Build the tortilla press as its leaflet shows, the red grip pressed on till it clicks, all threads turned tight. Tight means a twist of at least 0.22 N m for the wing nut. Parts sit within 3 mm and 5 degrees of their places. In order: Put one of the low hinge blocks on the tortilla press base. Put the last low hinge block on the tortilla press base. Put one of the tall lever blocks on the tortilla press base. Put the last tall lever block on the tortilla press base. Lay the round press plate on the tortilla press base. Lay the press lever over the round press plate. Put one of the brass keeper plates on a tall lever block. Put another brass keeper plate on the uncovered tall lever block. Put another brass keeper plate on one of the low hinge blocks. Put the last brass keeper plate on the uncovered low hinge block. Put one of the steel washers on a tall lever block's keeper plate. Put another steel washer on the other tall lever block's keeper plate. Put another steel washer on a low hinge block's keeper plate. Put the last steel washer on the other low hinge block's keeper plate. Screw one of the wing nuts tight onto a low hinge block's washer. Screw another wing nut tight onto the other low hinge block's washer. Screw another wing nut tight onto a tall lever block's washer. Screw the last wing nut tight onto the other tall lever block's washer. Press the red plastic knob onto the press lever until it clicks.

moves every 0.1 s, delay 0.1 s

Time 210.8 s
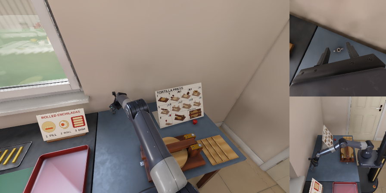C538 R431674436454582533558500581055e492592347

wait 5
R501498499
hold
hold
hold
R501508498
R500516497501499500500
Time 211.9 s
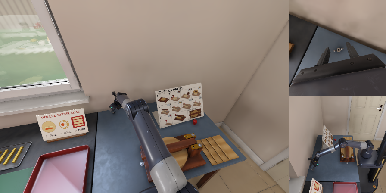C538 R431674436454582533558500581055e492592347

R499521497
R499520497500499500500
R500515498
R501508499
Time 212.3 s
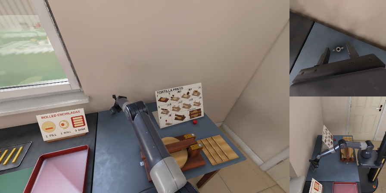C538 R431681436453582533558500582055e491596348

hold
hold
R501499499
R501499499500500500473
